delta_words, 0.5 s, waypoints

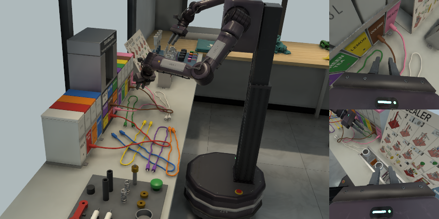R 74 606 2254, -50 74 -44, -67 0 75, 24. L -102 772 1876, -28 82 50, 87 0 49, 24. Base. Camera 1620, 2 44 90, 100 -5 0

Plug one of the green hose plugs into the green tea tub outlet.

R right 0 tipaway 0 L left 9 down 15 away 3 cw 4 B500500500
